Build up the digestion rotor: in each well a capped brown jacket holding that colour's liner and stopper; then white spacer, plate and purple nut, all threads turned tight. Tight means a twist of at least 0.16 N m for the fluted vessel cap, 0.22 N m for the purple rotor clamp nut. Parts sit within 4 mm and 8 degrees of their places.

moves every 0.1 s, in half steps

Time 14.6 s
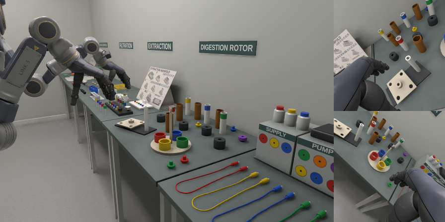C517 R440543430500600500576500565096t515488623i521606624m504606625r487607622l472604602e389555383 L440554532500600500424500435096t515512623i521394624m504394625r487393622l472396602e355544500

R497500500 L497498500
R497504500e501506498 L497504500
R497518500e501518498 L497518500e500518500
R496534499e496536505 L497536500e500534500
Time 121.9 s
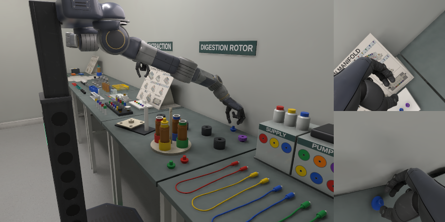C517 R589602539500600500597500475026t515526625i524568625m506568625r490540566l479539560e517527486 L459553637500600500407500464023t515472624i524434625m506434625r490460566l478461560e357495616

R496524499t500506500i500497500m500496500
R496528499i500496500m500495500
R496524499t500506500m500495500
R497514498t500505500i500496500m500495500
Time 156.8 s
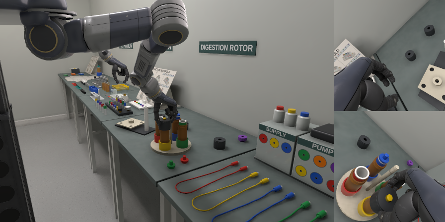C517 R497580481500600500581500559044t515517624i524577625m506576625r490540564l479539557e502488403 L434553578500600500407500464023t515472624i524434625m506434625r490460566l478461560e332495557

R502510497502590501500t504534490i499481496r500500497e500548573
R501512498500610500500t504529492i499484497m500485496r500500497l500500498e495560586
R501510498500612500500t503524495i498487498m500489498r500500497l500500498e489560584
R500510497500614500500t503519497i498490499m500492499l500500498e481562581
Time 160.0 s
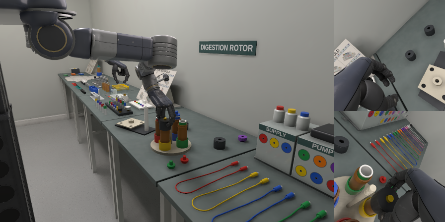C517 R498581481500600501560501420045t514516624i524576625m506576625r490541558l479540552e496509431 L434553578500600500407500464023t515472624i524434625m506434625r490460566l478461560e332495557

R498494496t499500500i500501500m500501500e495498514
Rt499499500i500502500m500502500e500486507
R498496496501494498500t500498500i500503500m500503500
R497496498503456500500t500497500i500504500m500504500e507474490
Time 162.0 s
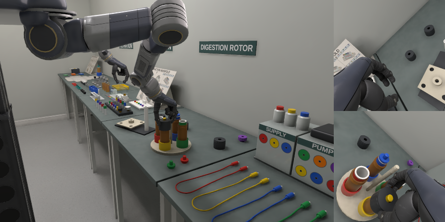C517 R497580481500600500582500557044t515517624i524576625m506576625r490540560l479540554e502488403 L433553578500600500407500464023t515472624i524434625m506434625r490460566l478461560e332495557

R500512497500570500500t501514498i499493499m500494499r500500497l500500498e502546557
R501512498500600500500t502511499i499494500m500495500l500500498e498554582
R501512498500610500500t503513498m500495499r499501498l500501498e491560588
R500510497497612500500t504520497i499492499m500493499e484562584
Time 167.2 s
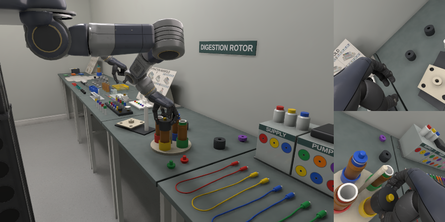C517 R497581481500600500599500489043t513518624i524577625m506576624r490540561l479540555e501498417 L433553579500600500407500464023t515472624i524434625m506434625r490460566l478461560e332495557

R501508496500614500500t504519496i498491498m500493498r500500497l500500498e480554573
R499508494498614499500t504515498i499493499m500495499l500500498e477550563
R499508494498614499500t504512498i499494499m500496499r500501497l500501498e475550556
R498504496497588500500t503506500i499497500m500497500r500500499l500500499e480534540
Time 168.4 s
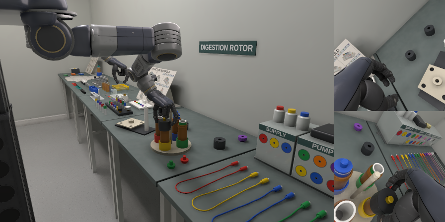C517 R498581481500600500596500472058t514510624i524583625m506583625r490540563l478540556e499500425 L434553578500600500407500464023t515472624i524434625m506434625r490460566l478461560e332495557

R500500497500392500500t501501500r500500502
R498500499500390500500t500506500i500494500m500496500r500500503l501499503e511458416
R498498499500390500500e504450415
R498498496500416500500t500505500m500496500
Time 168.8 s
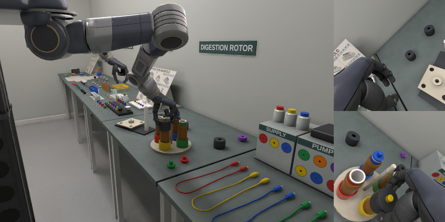C517 R498581481500600499586500550049t515514624i524578625m506579625r490540566l479539559e502491407 L434553578500600500407500464023t515472624i524434625m506434625r490460566l478461560e332495557

R498498496503460500500t500504500i500496500m500496500
R498498499502490501500t500499500i499500500m500496500
Rt501514498i499493499m500495499r500500498l500500499
Rt502529494i499485498m500489497r500500497l500500497
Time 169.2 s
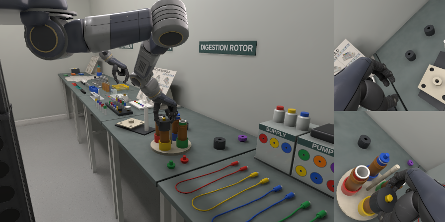C517 R497581481500600499581500559045t515516624i524578625m506576625r490540565l479539559e502488403 L434553578500600500407500464023t515472624i524434625m506434625r490460566l478461560e332495557

Rt504541488i498479496m499484495
Rt504537489r500500497l501500497
Rt504535489i498479495m500483495r500500497
R501500498t503530492i498482497m501485496r500500497l501501498
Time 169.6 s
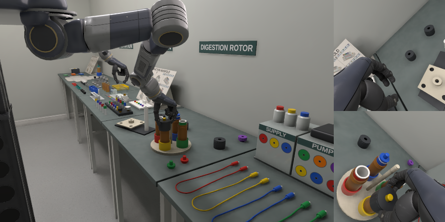C517 R497580481500600500581500559043t515518624i524578625m506576625r490540562l479539556e502489403 L434553578500600500407500464023t515472624i524434625m506434625r490460566l478461560e332495557

R501504498t502522495i499486498m501490498r500500497l500501498
R500510497t501517497i498489499m500492499r500500497l500500498
R500514497500524500500t501512498i499491499m500495499l500500498e503522520
R500514497500568500500t501509499i499493499m500496499r500501497l500501498e502542557
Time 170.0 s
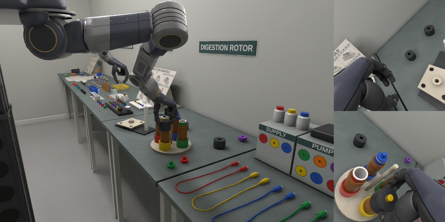C517 R498581481500600500588500547044t512517624i524577625m507576625r491540559l479540553e502490404 L433553578500600500407500464023t515472624i524434625m506434625r490460566l478461560e332495557

R501514498500600500500t504509499e497558583
R498512499500612500500t506513498i499492499m499494499l500501499e491562588
R498508496500614500500t507521497i498490499m499492499r499501499l500501499e483560585
R498506496498612499500t508525495i498489498m500491498e480556573
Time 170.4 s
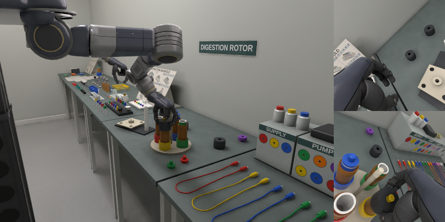C517 R498582481500600501595500468044t512516624i524575625m506575625r490542557l478542551e500501421 L434553578500600500407500464023t515472624i524434625m506434625r490460566l478461560e332495557

R498506496498612499500t508526495m500491498r499502499
R500506497499612502500t508524496e475548556
R500502497500588500500t504512499i499494499m500496499r500501500
R500496497498544499500t499500500i500499500m500499500r500499500e490506523
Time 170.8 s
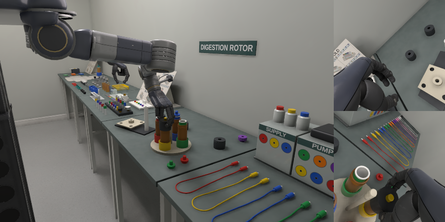C517 R497582481500600500553500415045t513516624i524576625m506575625r490543556l478542551e496511431 L434553579500600500407500464023t515472624i524434625m506434625r490460566l478461560e332495557

R498494496t499498500i500501500m500501500
Rt500497500i500503500m500503500r500499500
R498496496500476500500t500497500i500504500m500504500e505474496
R500496497502432501500t501496500i500505500m500506500r500499502l500499501e513456482
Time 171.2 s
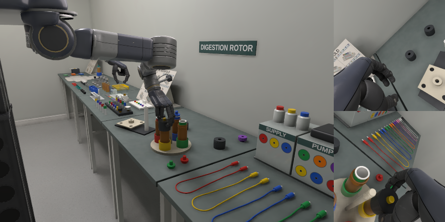C517 R498581481500600500563500423052t512512624i524580625m506579625r490542556l478542551e496508432 L434553579500600500407500464023t515472624i524434625m506434625r490460566l478461560e332495557

R500498497500402500500t502497500r500497503l501497503
R498500496500392500500t502499500r500499506l501498505
R500498497500390500500l500499503
R500498497500390500500t501501500r500500503l500500502e516456426
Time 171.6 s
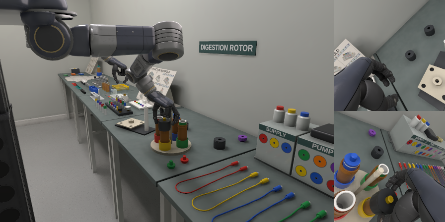C517 R498581481500600500598500483057t514510624i524582625m506583625r490540562l479539555e500499420 L434553578500600500407500464023t515472624i524434625m506434625r490460566l478461560e332495557

R498500499500390500500t501506500i500495500m500495500r500500504l500500504e512448418
R498500499502392501500
R498498496502416501500t501505500i500495500m500495500e500462427
R501498496502460501500t501500500i499500500m500500501
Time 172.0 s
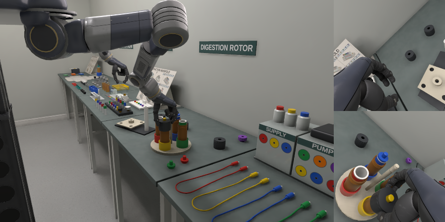C517 R497581481500600499583500555048t515514624i524578625m506578625r490540566l478539559e502489404 L434553578500600500407500464023t515472624i524434625m506434625r490460566l478461560e332495557

R501502498502490501500t501515498i499493499m500494499r500501499l501500499
R500510500t502530493i499485497m500487496r500500497l501500497
R500512500501526498500t503540487i498479495m500481493
R501510498500570500500t503537489i498481496m500484495r500500497l501500497e501544558
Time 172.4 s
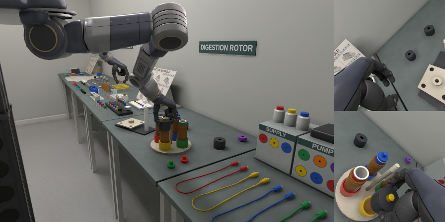C517 R497581481500600500588500547043t513518624i524576625m507576624r490540563l479539557e502491404 L433553578500600500407500464023t515472624i524434625m506434625r490460566l478461560e332495557

R501510498500602500500t504536489m499483495r500500497e497556583
R501510498500612500500t505532491i498483497m499485496l500500498e491558588
R501510496500614500500t507526494i499487498m499488497r500500497l500500498e483558585
R499508494497614500500t508521496i499490499m500491498l500500498e478556579
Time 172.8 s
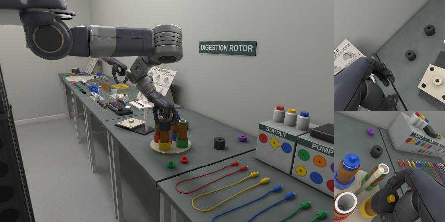C517 R498582481500600501598500479044t510517624i524575625m506576624r490540560l479539554e500501420 L433553579500600500407500464023t515472624i524434625m506434625r490460566l478461560e332495557

R499508494497614500500t509517498i499493500m500493499r500501497l500501498e476554565
R499510494500614500500t508514498i499494499m499494499l500501498e475554553
R498506496500590500500t503507500i499497500m499497500r500500499l500500499e480534540
R498498496497546500500t499500500i500500499m500499500r500499501l500499501
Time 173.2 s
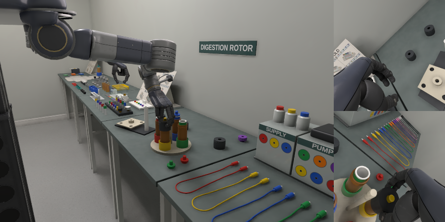C517 R498581481500600500553500415046t512515624i524576625m506576625r490540558l479540552e496510431 L434553579500600500407500464023t515472624i524434625m506434625r490460566l478461560e332495557

R498496496t499499500i500501500m500501500e497492510
Rt500499500i500503500m500503500
R498496496501476498500t500498500i500504501m500504500r500500501e505478496
R498498496500432500500t502494500i500506500m500506500r500500502l501500502e513462480
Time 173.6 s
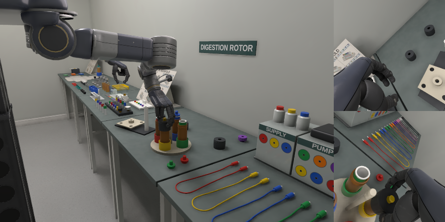C517 R498581481500600500563500423052t511512624i524580626m506580625r490539559l478539553e496508432 L434553579500600500407500464023t515472624i524434625m506434625r490460566l478461560e332495557

R500498497500402500500t503496500i500504500m500503500l501500503
R500498497500392500500t503498500m500502500r500501504l500500503
R500498497500390500500t502501500r500501504l500500503
R500500497500390500500l500500503e517454425
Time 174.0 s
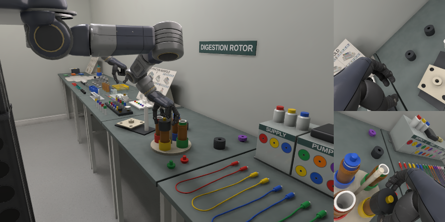C517 R498581481500600500600500493058t514510624i524583625m506583625r491540564l479539557e500500420 L434553578500600500407500464023t515472624i524434625m506434625r490460566l478461560e332495557

R498500496500392500500t501506500i499495500m500495500r499500503l500500503
R497498498502392501500e505450411
R497498498502416501500t501505500i500495500m500495500
R500498497500458500500t501504500i500496500m500496500
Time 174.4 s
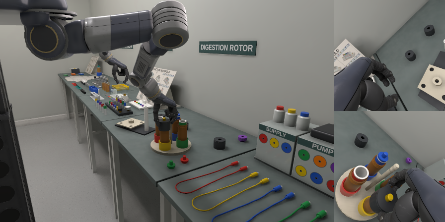C517 R497581481500600499582500558048t515515624i524578625m506577625r490540566l478539560e502490404 L434553578500600500407500464023t515472624i524434625m506434625r490460566l478461560e332495557

R501502498t500499500i500499500m500500501
R501510498t500514498i499493499m500494499r500500499l501500499
R500514500502526501500t502530493i499486497m500487496r500500497l501500497e503524520
R500508500502570501500t504539488i498480496m500482494e502544554
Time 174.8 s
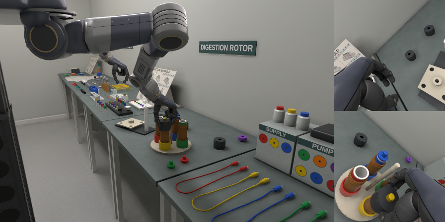C517 R498582481500600500588500548043t512517624i524576625m506575625r490540564l479539558e502491404 L434553578500600500407500464023t515472624i524434625m506434625r490460566l478461560e332495557

R500506497500602500500t506536490i498482497m499484495r500500497l501500497e498556579
R498506499500612500500t508534491m499484495r500500497l501501497e490558590
R500506500498614499500t508529493i498485497m500486496
R500506497498614499500t508523496i498488498m500490498r500501497l500500498e479558574
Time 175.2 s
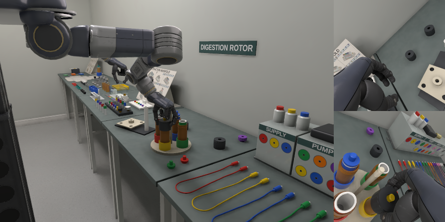C517 R498582481500600500595500469043t510517624i524576625m506575625r490540561l479540555e500502420 L433553579500600500407500464023t515472624i524434625m506434625r490460566l478461560e332495557

R500506497500614500500t509517498i499492499m500493499r500501497l500500498e476550565
R500506497500614500500t509513499i499494499m500495499l500500498
R498504496498588499500t504507500i499497500m500497500r500500499l500500499e480532540
R498496496497544500500t499501500i500499500m500499500r500499502l500500501
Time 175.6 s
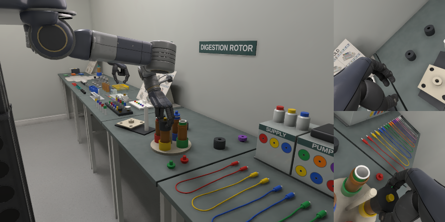C517 R497582481500600500554500416045t512515624i524576625m506576625r490541558l478540553e496511431 L434553579500600500407500464023t515472624i524434625m506434625r490460566l478461560e332495557

R500494497t498500500i500501500m500501500e498490509
Rt499499500i500502500m500503500e500490507
R500496497501476498500t500497500i500504500m500504500e505478496
R498496496501432498500t501494500i500506500m500506500r500500502l501500502e514460478
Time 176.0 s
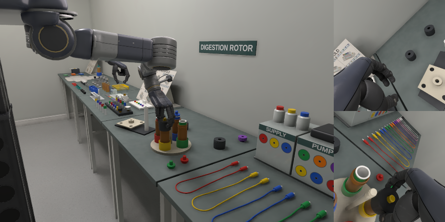C517 R498581481500600500563500423052t511512624i524580626m506579625r490540560l478540554e496508432 L434553579500600500407500464023t515472624i524434625m506434625r490460566l478461560e332495557

R500496497500402500500t503496500i500504500r500501503l500500502
R498500496499392502500t503498500r500501503
R500500497500390500500t503501500r500501503l500500502
R500498497500390500500r500500502e516456426
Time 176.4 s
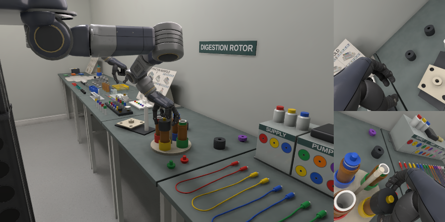C517 R498581481500600500600500493058t514510624i524583626m506583625r490541564l478540557e500500420 L434553578500600500407500464023t515472624i524434625m506434625r490460566l478461560e332495557

R498498499500392500500t501506500i500495500m500495500r500500503l501499503e513448417
R498498499502392501500e504450415
R498498496502416501500t500505500i500495500m500495500
R499498494501458498500t500504500i500496500m500496500
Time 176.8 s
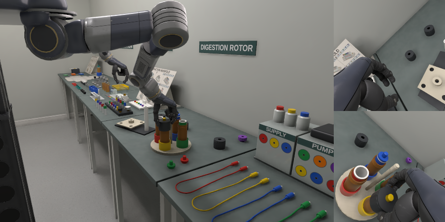C517 R497581481500600499582500558048t515515624i524578626m506578625r490541566l479539559e502490404 L434553578500600500407500464023t515472624i524434625m506434625r490460566l478461560e332495557

Rt500506499i499496499m500497499r500500499
R500500500502500501500t501522496i499488498m500490497r500500497l500501498
Rt503536490i498482496m500484495l500500497
Rt503537489i498481496m500484495r500500497l501500497
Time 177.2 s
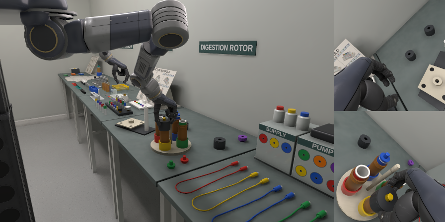C517 R497581481500600500581500559043t515518624i524577625m506575625r490541564l479539557e502490402 L434553579500600500407500464023t515472624i524434625m506434625r490460566l478461560e332495557

Rt503535490i498480496m500483495r500500497l501501498
Rt504538488i498477495m500481494r500500497l501501498
Rt504539487r500500497l500500498
R498508499t504540486r500500497l500500498
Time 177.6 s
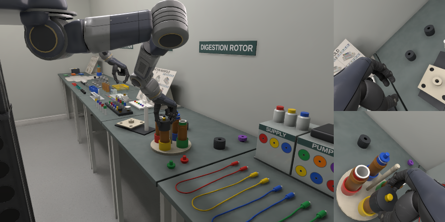C517 R498581481500600500581500559043t515517624i525576625m506574625r490541560l479540554e502490402 L434553578500600500407500464023t515472624i524434625m506434625r490460566l478461560e332495557

R498524499m499482494l500500498e502516507
R498530499500524500500t504537488i497480495m499484495r500501497l500501498e503530525
R498530499499568502500t505540486i497479495m499482494e503554560
R500528497499600502500l500501499e496572582
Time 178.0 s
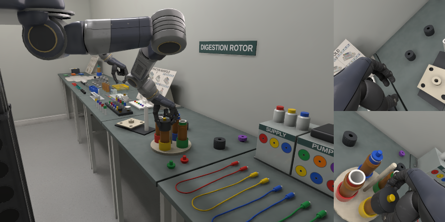C517 R498582481501600501592499539042t507518623i525574625m506575624r490541557l479541552e502494408 L433553578501600500407501464023t515472624i524434625m506434625r490460566l478461560e332495557

R501528496499612502500t511540487r499501499l500501499e489576584
R499526494499614502500e482572580
R499526492498614503500e476566575
R497526490498614503500e473560565
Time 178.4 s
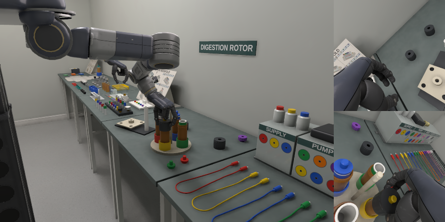C517 R498582482501600500587499450040t499518622i526572624m506574624r490542557l478542551e499507424 L433553578501600500407500464023t515472624i524434625m506434625r490460566l478461560e332495557

R496526492500614503500t518538489r500501499e471558558
R495526494500590503500e477548537
R494526495500546503500e486530519
Rt518537490i496484496m500482495
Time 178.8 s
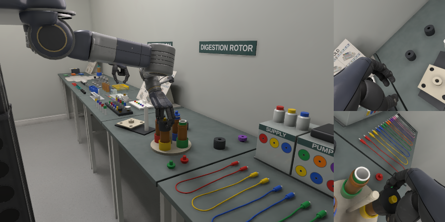C517 R498582481501600500552499415039t498519621i526572624m506575624r490543556l478542551e495513432 L433553578500600500407500464023t515472624i524434625m506434625r490460566l478461560e332495557

R494526495500504503500
hold
R495520496
R495508496
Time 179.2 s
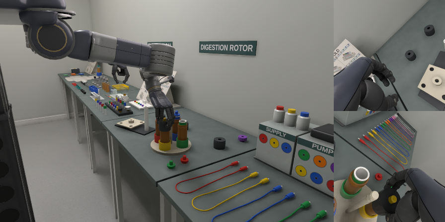C517 R498582481501600499552499415040t499519622i526572624m507575624r490543556l478542551e495513432 L433553578500600500407500464023t515472624i524434625m506434625r490460566l478461560e332495557

R495500496t509519498i498492499m499491498
R497498498t498500500i500499500m500499500e501490506
R497496498t497499499i500500499m500501500e502484504
Rt498499499i500502500m501502500
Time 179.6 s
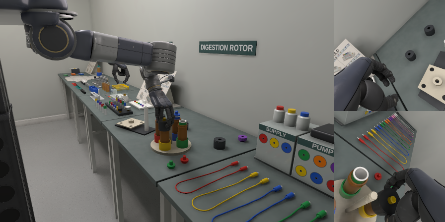C517 R498582481500600500551500414044t500516622i526573624m507576625r490543556l478542551e495512432 L434553579500600500407500464023t515472624i524434625m506434625r490460566l478461560e332495557

Rt499498499i500503500m501503500
Rt504492501i499508501m500508500r500499502l500499501
Rt509494502i498509501m499508500r500497503l501497503
Rt512497502m499504500r500498506l500498505
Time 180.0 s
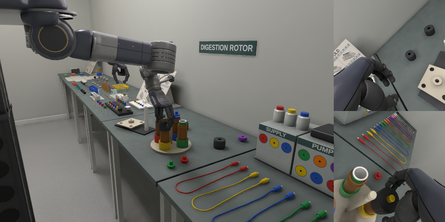C517 R497581481500600500551500414059t505509623i525583625m507584625r490541559l479540553e495511432 L434553578500600500407500464023t515472624i524434625m506434625r490460566l478461560e332495557

Rt510500501i499501500m500499500r500499504l500499503
R500486497t506501501l500500502e502484504
R500462497t504501501r500500502l501500502e505454506
R503440492500496500500e508428503
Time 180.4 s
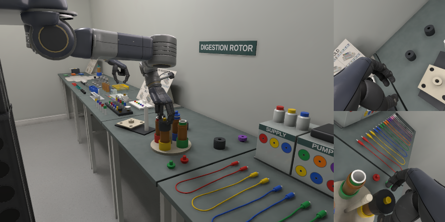C517 R498576481500600500551500414057t514510624i524583625m507582625r490540563l478539557e496507432 L434553579500600500407500464023t515472624i524434625m506434625r490460566l478461560e332495557

R510428483500490500500r500500502l501500502
R520442470500480500500t501508500i499491500m500492501r500500503l500500503e509414474
R529476459500472500500t500511500i499488500m500488501e507416468
R535506451500468500500t500511500i500488500m500488500e508450456
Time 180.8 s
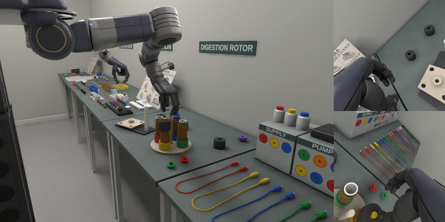C517 R503567475500600500565500424040t515518625i523573625m507573626r490540566l478539560e498489427 L434553578500600500407500464023t515472624i524434625m506434625r490460566l478461560e332495557

R536524449499466502500t500509500i500495500m500494500e512482444
R535532451500466500500t500503500i500496500m500496500e514508438
R535540451500466500500i500499500m500499500
R533556453500466500500t501506498i500495499m499495498r500500499l501500499
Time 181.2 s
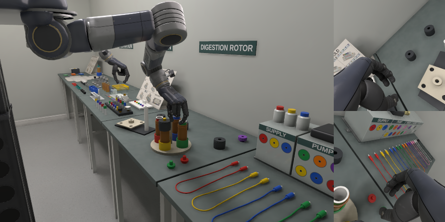C517 R511575464500600499582500443030t515523625i524568625m507568625r490540566l478539560e501488414 L434553578500600500407500464023t515472624i524434625m506434625r490460566l478461560e332495557

R530572457500470500500t500502500i500499500m500499500r500500501l501500500
R525584464501474498500t500501500e504534475
R521592473501480498500m500502501e504544485
R514584481500486500500i500501500e500558490
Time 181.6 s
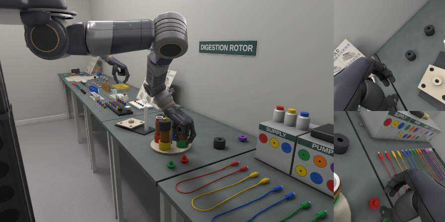C517 R516594458500600499591500459026t515526624i524567625m506568626r490540567l479539560e502496407 L434553578500600500407500464023t515472624i524434625m506434625r490460566l478461560e332495557

R509566484500492500500e498558486
R506540489501496498500r500500499e498540483
R500518493501498498500e499518492
hold
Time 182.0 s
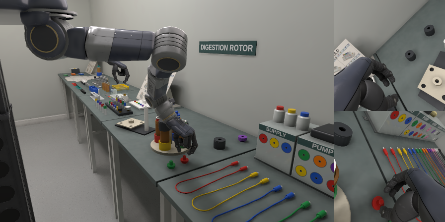C517 R517602456500600500593500462027t515526624i524568625m506568626r490540566l479539560e502505404 L434553578500600500407500464023t515472624i524434625m506434625r490460566l478461560e332495557

hold
hold
hold
R498512499e498520493
R498526499t500504500i500496500m500495500e494542488
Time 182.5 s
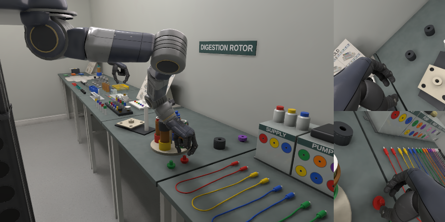C517 R517604456500600500593500462027t515526624i524568625m506568626r490540566l479539560e502506404 L434553578500600500407500464023t515472624i524434625m506434625r490460566l478461560e332495557

R498530499t500505500m500494500
R500526497t500505500i500495500m500494500
Rt500504500i500495500m500494500
R498504499t500504500i500495500m500494500
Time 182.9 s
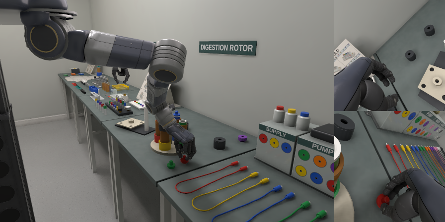C517 R517608456500600500593500462013t515532624i524561625m506560626r490540566l479539560e501512403 L434553578500600500407500464023t515472624i524434625m506434625r490460566l478461560e332495557

Rt500504500i500495500m500494500
Rt500504500i500495500m500494499
Rt499500500i500495500m500499499
Ri500494500
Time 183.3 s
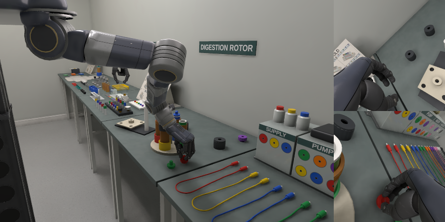C517 R517608456500600500593500462008t515533625i524556626m506556626r490540566l479539560e501512404 L434553578500600500407500464023t515472624i524434625m506434625r490460566l478461560e332495557

Rt500505499i499499499m500497499
Rt501511497i499498498m500495498r500500498l500500498
Rm500495498r500500497l500500497
R497500498i499496499r500500497
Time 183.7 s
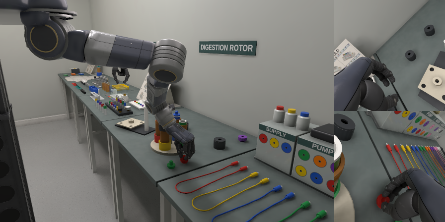C517 R517608456500600500593500462006t515535624i524556625m507555625r490540564l479539557e501512404 L434553578500600500407500464023t515472624i524434625m506434625r490460566l478461560e332495557

Rm499495498r500500497l501500497
R498500499m499494498r500500497
Rr500500497l501501498
Rt501509497m500495498r500500497l500500498
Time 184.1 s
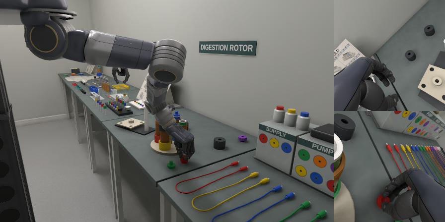C517 R517608456500600500593500462006t515535624i524556626m506555626r490540560l479540555e501512404 L434553578500600500407500464023t515472624i524434625m506434625r490460566l478461560e332495557

R498486499
R500460497i499496498r500501497l500500498
R498430499500498500500e507454488
R494408505e507442488
